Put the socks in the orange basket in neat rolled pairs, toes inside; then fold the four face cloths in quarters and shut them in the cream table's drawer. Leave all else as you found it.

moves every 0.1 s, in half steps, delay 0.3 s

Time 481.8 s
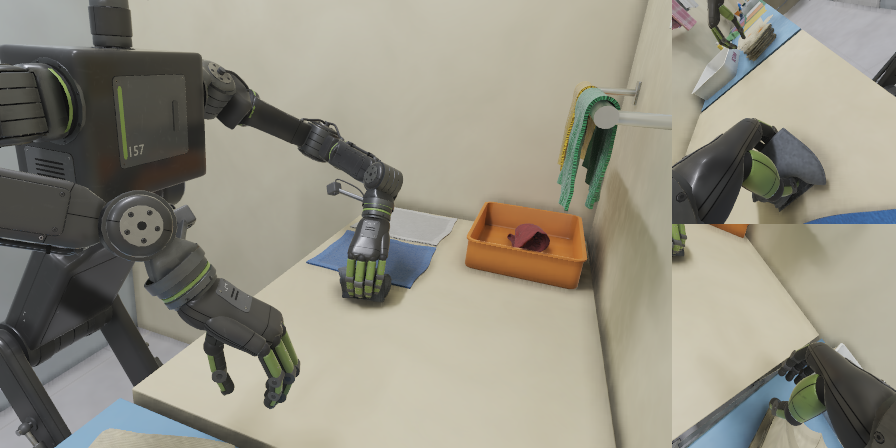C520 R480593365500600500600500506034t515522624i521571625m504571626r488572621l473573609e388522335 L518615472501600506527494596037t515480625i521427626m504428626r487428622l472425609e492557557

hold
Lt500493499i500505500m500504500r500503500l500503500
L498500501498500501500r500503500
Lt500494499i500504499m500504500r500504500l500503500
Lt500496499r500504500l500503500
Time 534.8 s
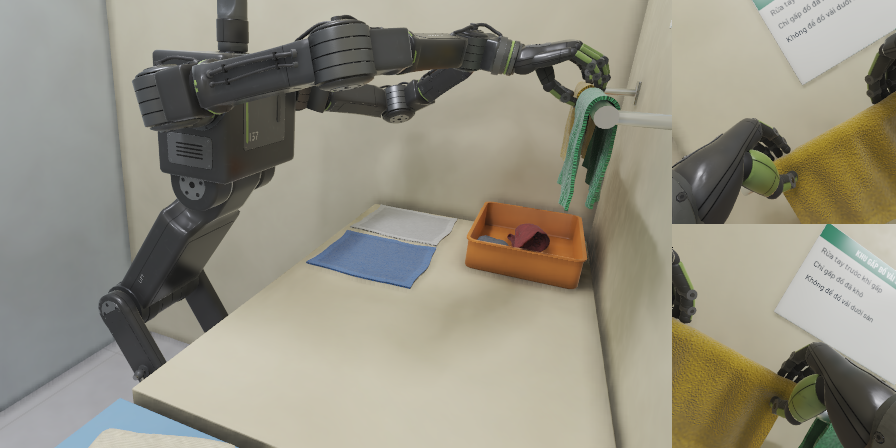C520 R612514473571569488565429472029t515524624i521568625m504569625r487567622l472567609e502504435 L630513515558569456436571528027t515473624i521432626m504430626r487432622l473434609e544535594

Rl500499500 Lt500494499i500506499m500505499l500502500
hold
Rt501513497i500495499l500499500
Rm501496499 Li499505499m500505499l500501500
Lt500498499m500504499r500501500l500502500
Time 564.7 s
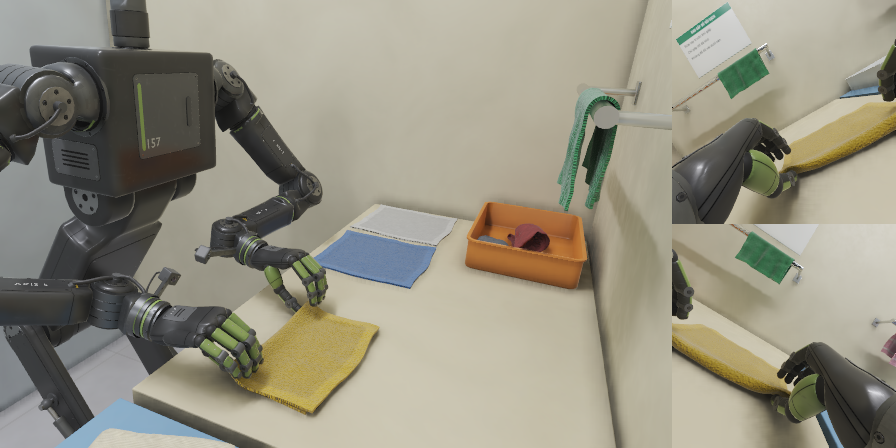C520 R473613401568573490568433470024t515527624i521566625m504566625r487567621l473569609e364570372 L492613446553573458432567530025t515473625i521433626m504434626r488433622l472431609e483587543

R472496515 L483498510
R470488516 L479496512
R473478514 L475494513
R483462510501498502500 L477488512
R490450507500496504500 L483482510
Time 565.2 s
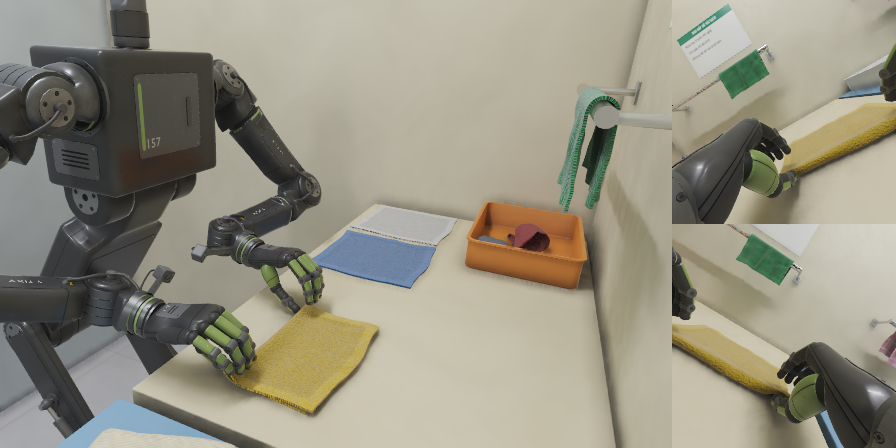C520 R469612403568573490568433470024t515527624i521566625m504566625r487567621l472569609e361568372 L490613447553573458432567530024t515473625i521433625m504434626r488433622l472431609e482588543

R502454505500488509500 L488468508e505498496
R513466505498482514500 L490456507e509496491
R523476507499478518500 L498456505502502504500e514490496
R530480513500478520500 L505464506505506506500
R534484518499478518500 L512470512509510509500
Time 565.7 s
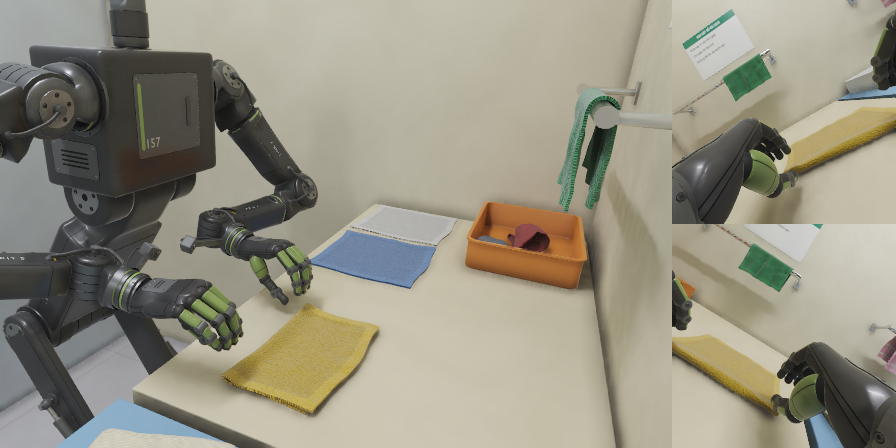C520 R465603405565575493571435473024t515527624i521566625m504566625r487567621l472569609e360560368 L485609450554573458432567530024t515473625i521433625m504434626r488433622l472431609e481589544

R538488520499478518500 L517474519510510509500
R538490520499478518500 L524476524510510509500
R538492520499478518500 L527476527509510509500
R533494520497478517500 L529478531509510509500
R529494520496476515500 L530480533509510509500e529450546
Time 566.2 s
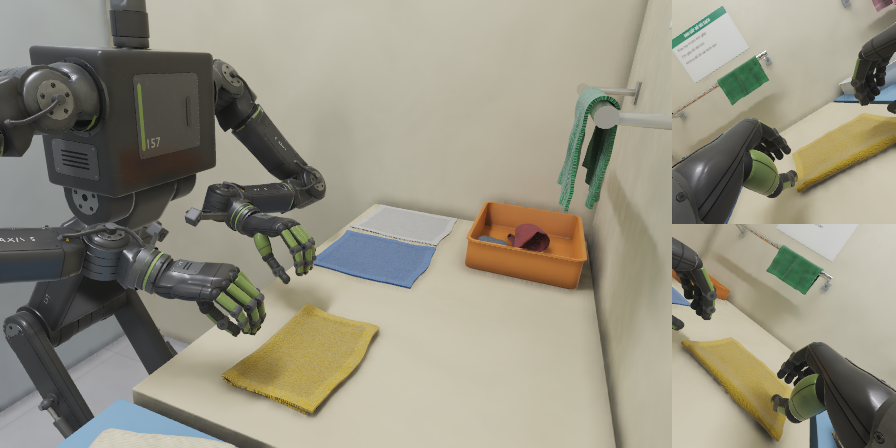C520 R472599409552585504585448490024t515527624i521566625m504566625r487567621l472569609e367555362 L486600452547579460430561538024t515473625i521433625m504434626r488433622l472431609e486584547

R527496521495474513500 L531482534509508509500e526446548
R527498521492476512500 L533482534509508509500
R528496523492476512500 L532484532510510509500
R528498523492474512500 L528486529510510509500
R528496523491474510500 L527486525510510507500
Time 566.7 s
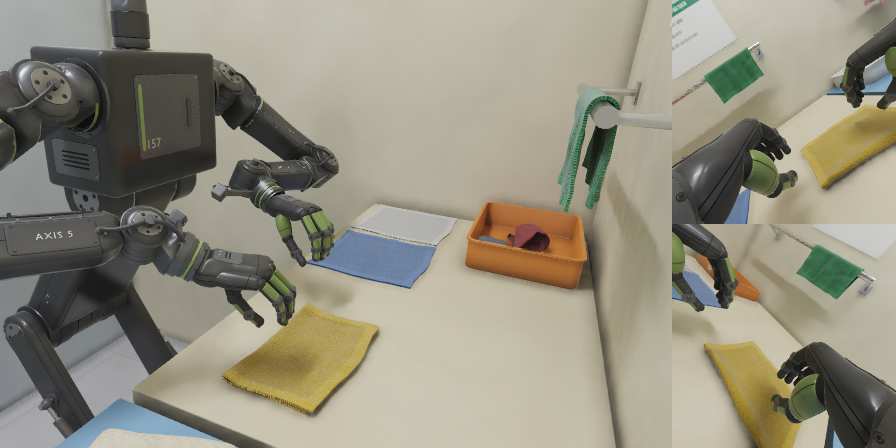C520 R482598415537592511591462514024t515527624i521566625m504566625r487567621l472569609e383554359 L494594461535586464428550549024t515473625i521433625m504434626r488433622l472431609e494569561

R527496525491474510500e560486497 L526486524510512507500
R527496525491476510500e563482498 L526488524509512505500
R527498525491476510500 L526488524509512505500
R527498525490474511500 L525488522511512504500
R527498525490474511500 L527488521511512504500
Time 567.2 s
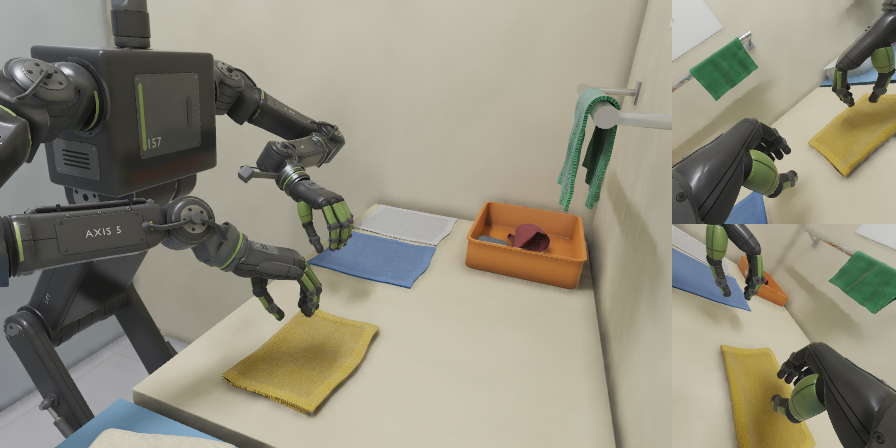C520 R489598421524596510589474538024t515527624i521566625m504566625r487567621l472569609e399551358 L502591468525592469431539561024t515473625i521433625m504434626r488433622l472431609e496556573

R527498525491476510500 L527490521509512505500
R526498528492476512500 L527490521508514503500
R526498530492474512500 L527490521510514502500
R526498530491474510500 L527492521511512504500
R526498528491476509500 L526494519511512504500
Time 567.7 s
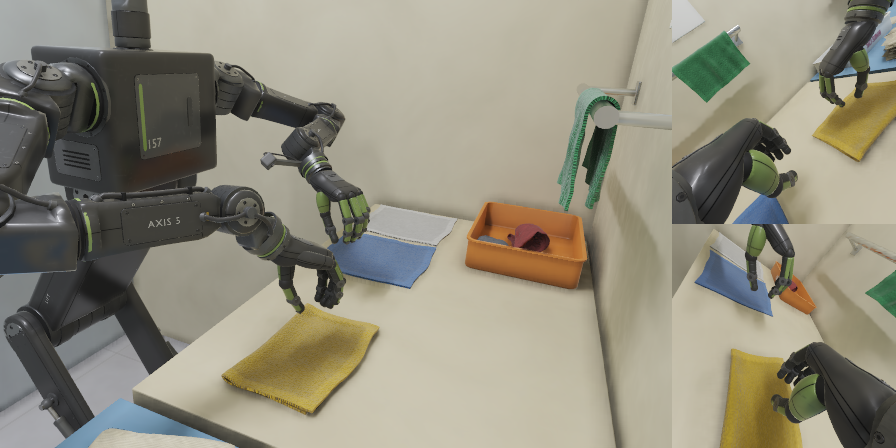C520 R496599427512599506579487560024t515527624i521566625m504566625r487567621l472569609e416547360 L510589474518595475437531571024t515473625i521433625m504434626r488433622l472431609e494545580

R523498527493478510500 L523494518509512505500e498470510
R520500524493480510500 L520494515508510503500e500474504
R518500520494482507500 L518494512507508501500
R512500517495486504500 L513496510505506502500
R508498514497490503500 L510496507503504503500
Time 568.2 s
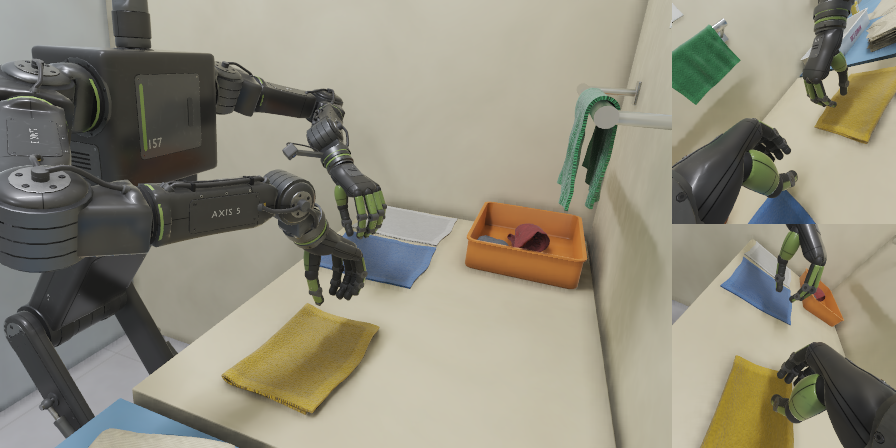C520 R503599435501600500564499577024t515527624i521566625m504566625r487567621l472569609e431545368 L517587479512598481444522580024t515473625i521433625m504434626r488433622l472431609e494537584

R506498508497494503500 L506496504503504501500
R502498505498496501500 L503498503
R501498502498498501500
hold
R497498499
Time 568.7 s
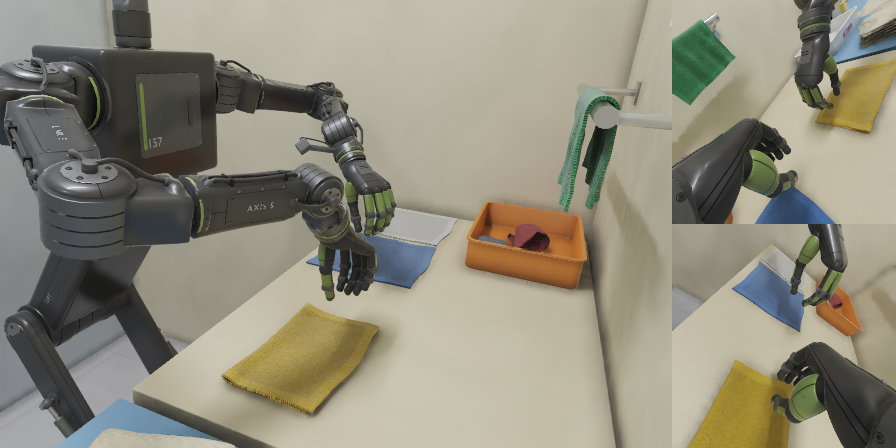C520 R506599439497600496556505583024t515527624i521566625m504566625r487567621l472569609e437544372 L520587481509598485448518584024t515473625i521433625m504434626r488433622l472431609e493535585

hold
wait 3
R497500497 L497498497
hold
R497498497 L497498497
hold
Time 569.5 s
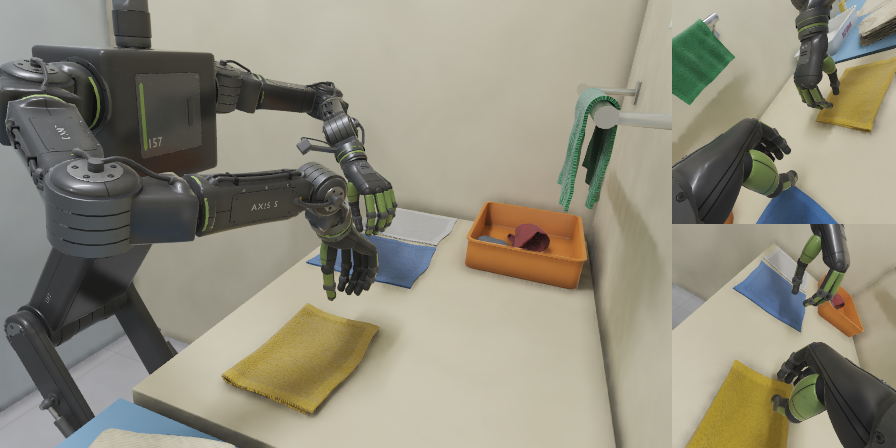C520 R506599439497600495555506583024t515527624i521566625m504566625r487567621l472569609e437544372 L521587481509598485448518584024t515473625i521433625m504434626r488433622l472431609e493535584

hold
R502506505500496500500t500497500i500503500m500503500r500503500l500503500
R508514512500494500500
R513524518500492500500
R515532519498490501500
R514538518498488501500e523514527
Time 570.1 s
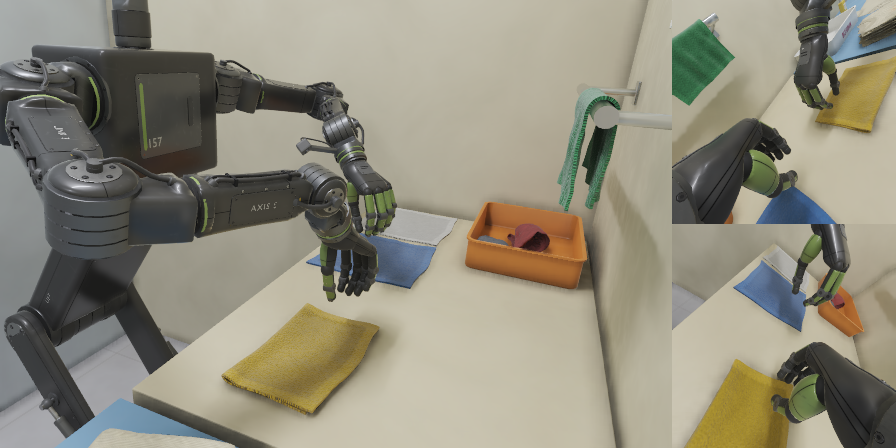C520 R507601439497600495554506584027t514526624i521568625m504568625r487569621l472570609e439545373 L520587481509598485448518584024t515473625i521433625m504434626r488433622l472431609e494535584

R510538513498490501500e520514524
R502538505499492498500e509518516
R498538501499494498500
R497532499
R497524499
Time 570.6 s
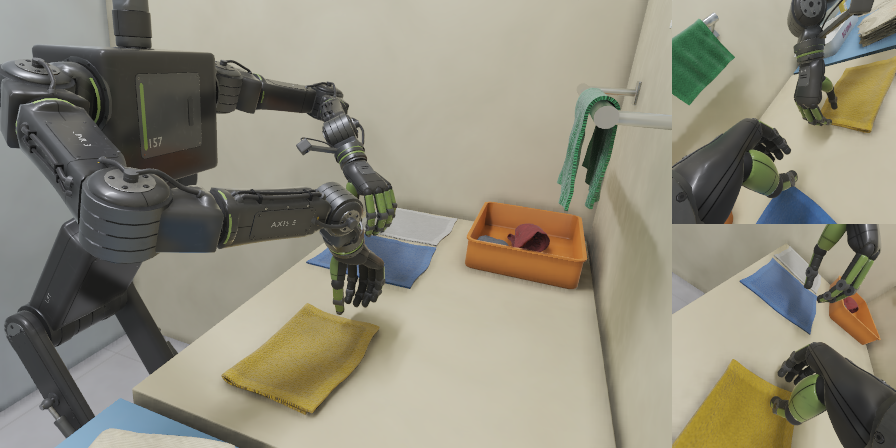C520 R511610444496600494546507588030t514524624i521569625m504569625r487570621l472572609e443550379 L521587481509598485448518584024t515473625i521433625m504434626r488433622l472431609e494535584

R497512499
hold
Rt501501501
hold
Rt501505500i500497500m500495500r500495500l500495500
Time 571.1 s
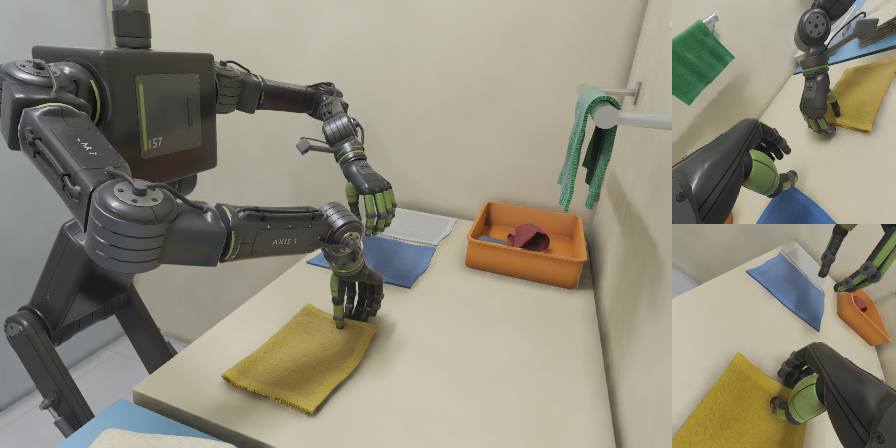C520 R511616444497600493544507589030t515524624i521569625m504569625r487570621l472572609e443552380 L520587481510598485448518584024t515473625i521433625m504434626r488433622l472431609e494535584

R495504494t500506500i500496500
R493504490502500499500t500506500i500496500m500495500r500495500l500495500
R491504491504500498500t500506500i500496500m500495500r500495500l500494500
R492504493505500498500t500505500i500496500m500495500r500495500l500494500
R492504493t500505500i500496500m500495500r500495500l500494500
R492504493506500499500t500506500i500496500m500495500r500495500l500494500
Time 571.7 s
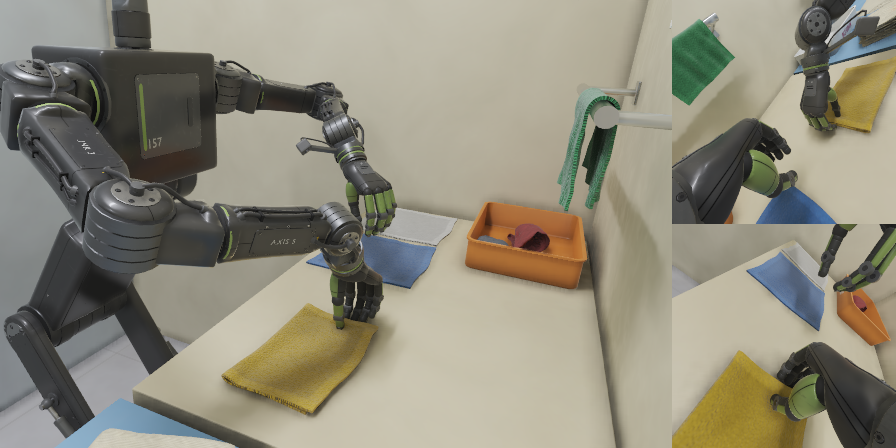C520 R510616443498600494544506589020t515529625i521564625m504563625r487563622l472565610e442552379 L520587481509598485448518584024t515473625i521433625m504434626r488433622l472431609e494535584

R494504492506500499500t500506500i500495500m500495500r500495500l500494500
R494504492505500498500t500507500i500495500m500494500r500495500l501494500
R493506494t500502499i500494499m500494499r500495500l501494500
R493506494504500498500i500493499m500493499r500495500l500494499
Ri500494500m500493499r500494500
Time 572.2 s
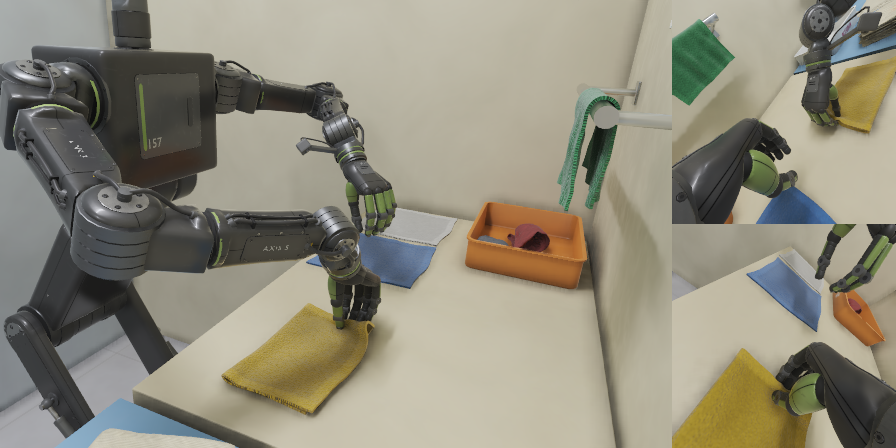C520 R510615441499600498544502590008t515534625i521559626m504556626r487555622l472555610e440553378 L520587481509598485448518584024t515473625i521433625m504434626r488433622l472431609e494535584

Ri500495500m500493499r500495500l500498500
Ri500493499m500498499
Rt500503500i500496499m500497499
Rt501510498i499494498m500495498
Rt502517495i499491496m501493497
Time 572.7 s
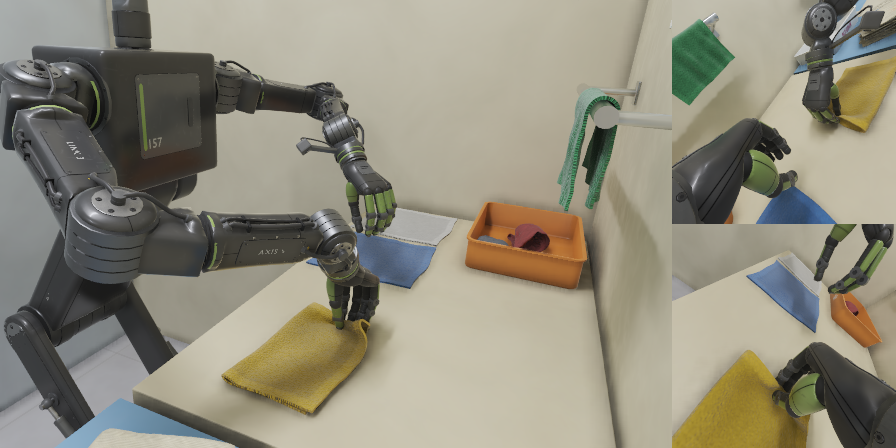C520 R509615441500600500544500590004t515533625i521553626m504551627r487548622l472549609e439554377 L520587481509598485448518584024t515473625i521433625m504434626r488433622l472431609e494535584

Rt502521493i498489495m501492496
Rm501492496
hold
Ri500489496
R496500495502500499500
R494494492505500498500
R490482487511500495500
R486472484515500493500
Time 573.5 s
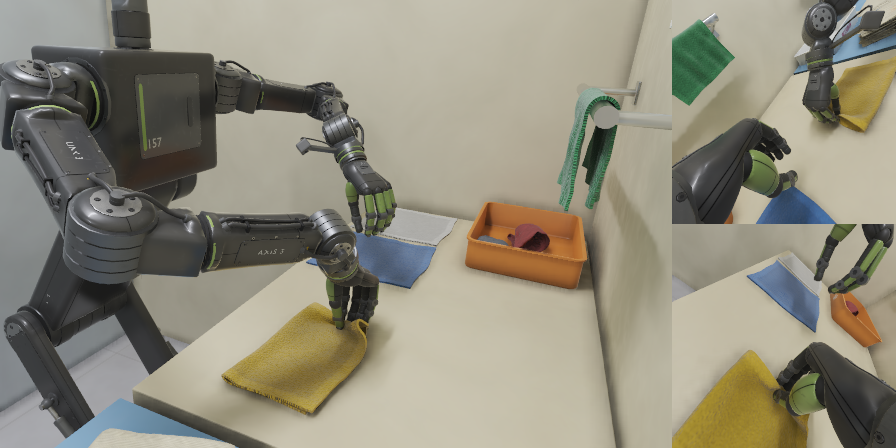C520 R509615441500600500544500590001t514535625i521551626m504551627r487547622l472549609e439554377 L520587481509598485448518584024t515473625i521433625m504434626r488433622l472431609e494535584

R487468480514500492500
R487468480512500492500
R487468480513500494500m501491496
R487470480511500495500
R486472478511500495500
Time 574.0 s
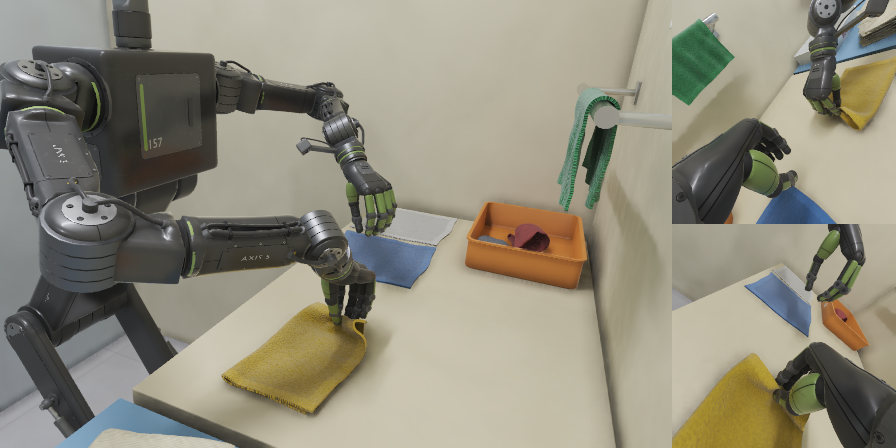C520 R508611438505599509544490589000t515535625i522550626m504551627r487547622l472549609e433555372 L520587481509598485448518584024t515473625i521433625m504434626r488433622l472431609e494535584

R486474478511500495500
R487480482507500497500
R492484488505500498500
R495492494
hold
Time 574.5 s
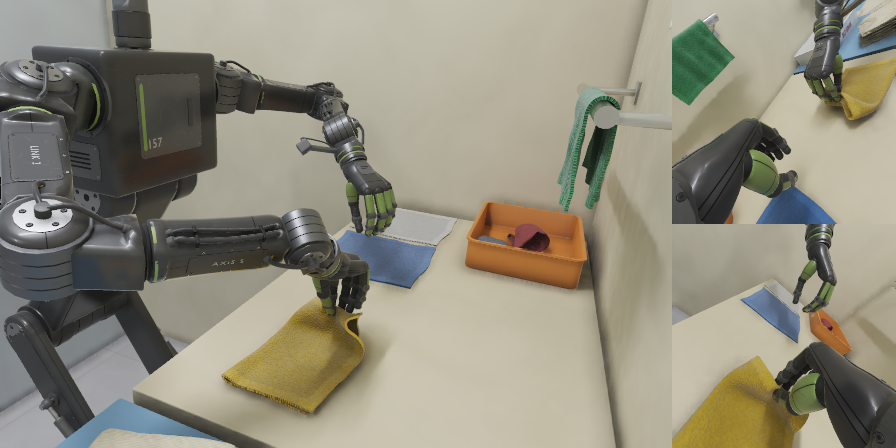C520 R504603432510597520543478587000t515535625i522551626m505551627r487547622l472549609e424555367 L520587481509598485448518584024t515473625i521433625m504434626r488433622l472431609e494535584

hold
hold
R497496497502500499500
R495492494504500498500e496494495
R492488486505500498500
R489484481508500494500
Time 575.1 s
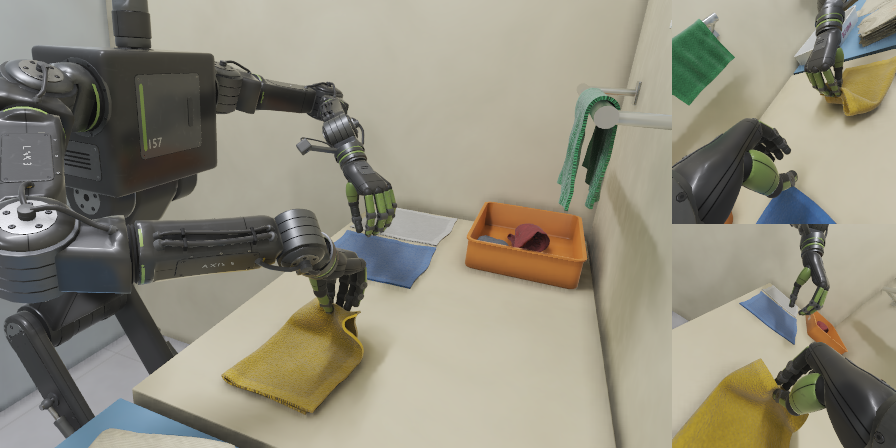C520 R504601431511597522543476587000t515536625i522551626m505551627r487547622l472549609e422555366 L520587481509598485448518584024t515473625i521433625m504434626r488433622l472431609e494535584

R484482474512500492500
R482480469515500493500
R480482465516500493500
R480488465516500493500
R480494465515500493500
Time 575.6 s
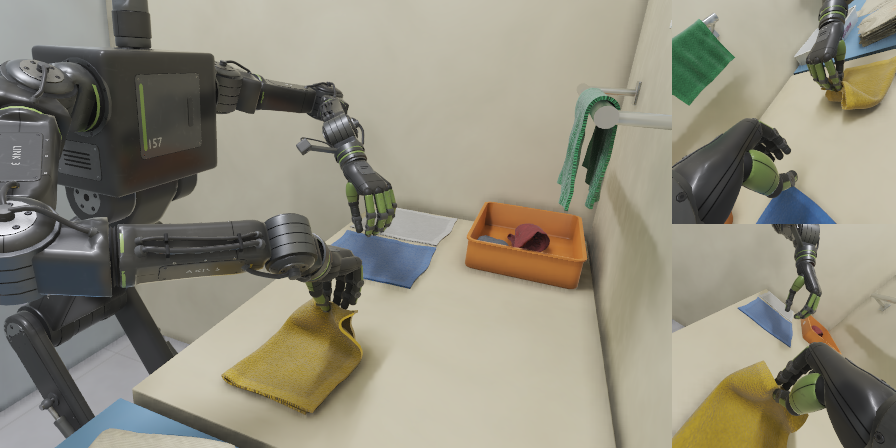C520 R502598426515595529542467585000t515536625i522551626m505551627r487547622l472549609e416555364 L520587481509598485448518584024t515473625i521433625m504434626r488433622l472431609e494535584

R481498462514500492500
R478502461512500492500
R478504461513500494500
R479506463513500494500
R479510463513500494500e480508500
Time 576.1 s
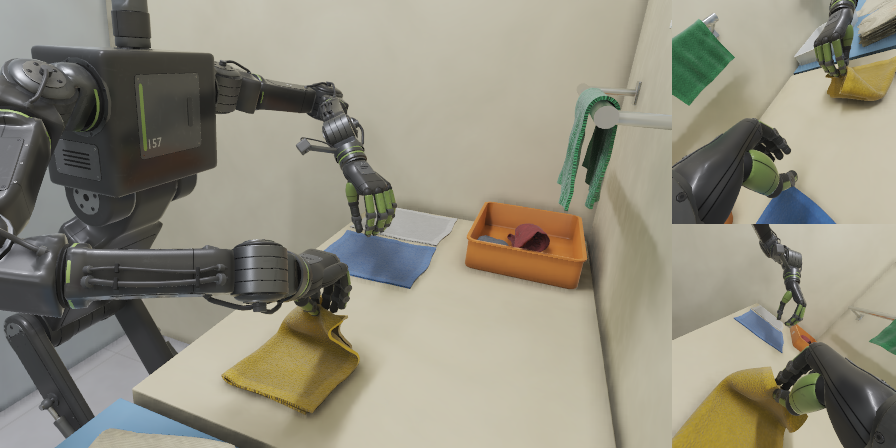C520 R497596417521588542539453579000t515536625i522551626m505551627r487547622l472549609e406559362 L520587481509598485448518584024t515473625i521433625m504434626r488433622l472431609e494535584

R480510465509500496500
R480512465505500498500
R481516467504498498500
R482518469
R483522472500500500500
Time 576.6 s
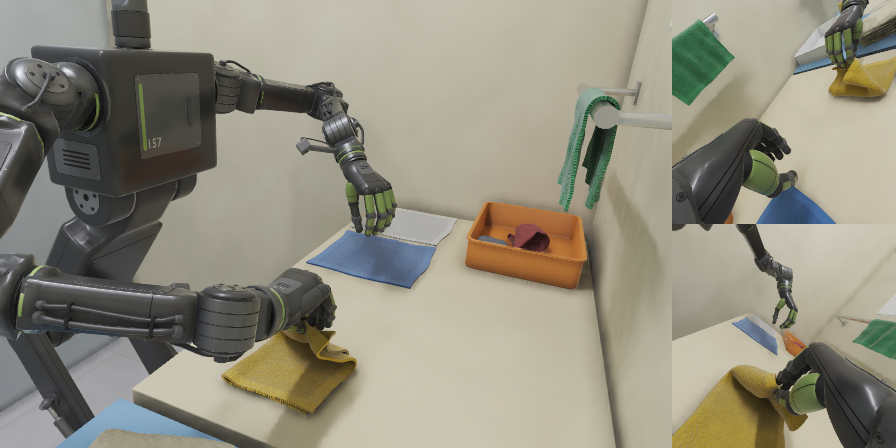C520 R492598407525583550537444574000t515536625i522551626m505551627r487547622l472549609e400561362 L520587481510598485448518584024t515473625i521433625m504434626r488433622l472431609e494535584

R485524472
R486524473496500502500
R486524478493500503500
R488520483491500504500
R492518486493500503500
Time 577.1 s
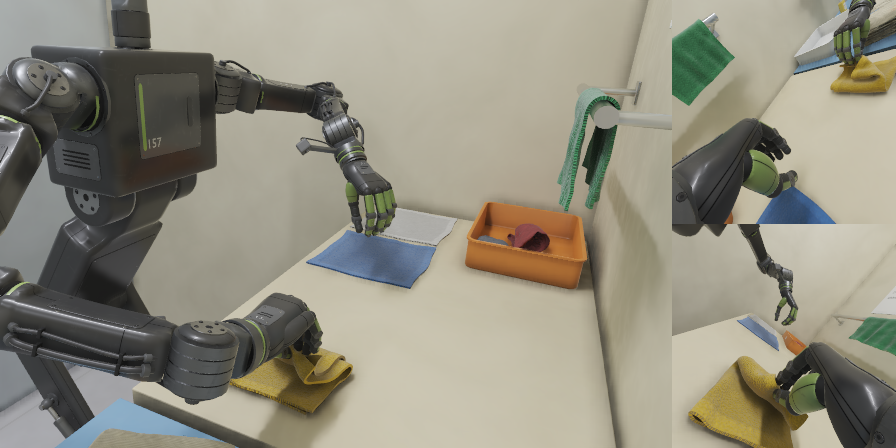C520 R488605398526582551537443573000t515536624i522551626m505551627r487547622l472549609e398562363 L520587481510598485448518584024t515473625i521433625m504434626r488433622l472431609e494535584

R494512492495500502500
R497506497
R497500499
hold
hold
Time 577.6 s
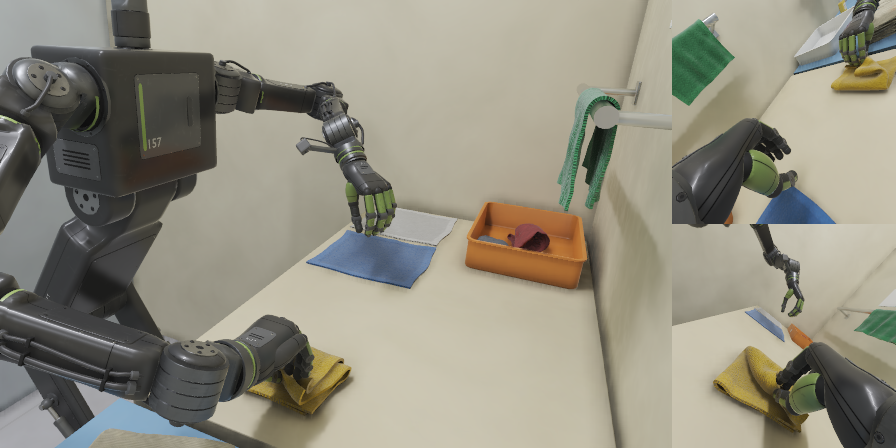C520 R486610394523586546538448577000t515536625i522551626m505551627r487547622l472549609e398562362 L520587481510598485448518584024t515473625i521433625m504434626r488433622l472431609e494535584

hold
hold
R499498503
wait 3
R497502499
R497506497
R498510495
R497512493
